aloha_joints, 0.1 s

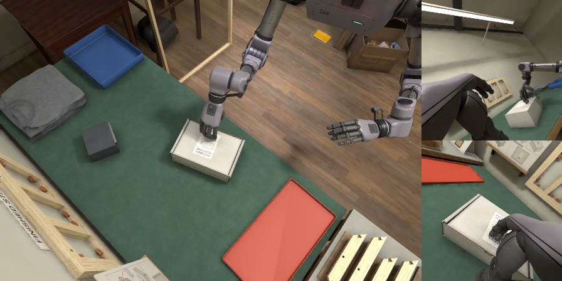R joints 17 5 106 9 -93 3, 529 -281 98, -13 7 -99, 99 2 -13, 71, tips 15 3 125, 24 90 125, 5 89 125, -15 90 122, -37 89 109. L joints -11 30 130 94 -43 -44, 426 132 202, 35 -73 -59, -44 43 -79, 84, tips 15 3 124, 25 -96 126, 5 -96 125, -15 -96 122, -38 -94 107. Torso joints 478. Base. Camera 1021 -122 1047, -40 -15 -90, -40 91 3
[-0.190, 0.522, 2.270, 1.640, -0.747, -0.766, 0.87, 0.015, 0.003, 0.124, 0.025, -0.096, 0.126, 0.005, -0.096, 0.125, -0.015, -0.096, 0.122, -0.038, -0.094, 0.107, 0.303, 0.092, 1.848, 0.161, -1.631, 0.053, 0.74, 0.015, 0.003, 0.125, 0.024, 0.090, 0.125, 0.005, 0.089, 0.125, -0.015, 0.090, 0.122, -0.037, 0.089, 0.109, 0.478, 0.000, 0.000, 0.000]

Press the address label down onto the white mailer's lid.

[-0.188, 0.519, 2.271, 1.638, -0.748, -0.764, 0.87, 0.015, 0.002, 0.124, 0.025, -0.096, 0.126, 0.005, -0.096, 0.125, -0.015, -0.096, 0.122, -0.038, -0.095, 0.108, 0.333, 0.134, 1.919, 0.195, -1.707, 0.080, 0.75, 0.015, 0.003, 0.125, 0.024, 0.090, 0.125, 0.005, 0.091, 0.126, -0.015, 0.091, 0.122, -0.037, 0.089, 0.109, 0.478, 0.000, 0.000, 0.000]
